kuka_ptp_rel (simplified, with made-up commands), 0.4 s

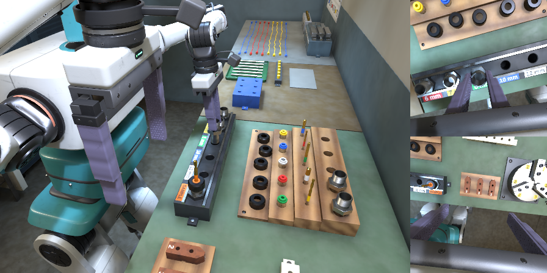R joints 140 57 -94 112 -48 113 -117, 307 -256 328, 0 0 -100, 0 -100 0, 128. L joints 100 54 -84 140 -83 93 -99, 314 181 123, 13 -1 -99, -8 -100 0, 31. Torso joints 339. Base. Camera 479 -535 581, -22 79 -57, 97 25 -2

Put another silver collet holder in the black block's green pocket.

L: PTP_REL {A1 -5.26, A2 0.37, A3 -3.78, A4 1.33, A5 -8.15, A6 -2.79, A7 0.62}
L: GRIP(21.1)
